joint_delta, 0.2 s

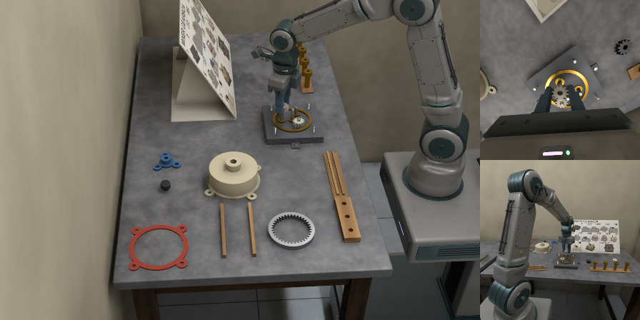R joints 23 15 -3 109 1 56 3, 460 -194 78, 0 0 -100, -50 -87 0, 32. Torso joints 409. Base. Camera 657 1277 1161, -4 -75 -66, -100 5 0

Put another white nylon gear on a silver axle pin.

R500505500506501489499469 B500500500
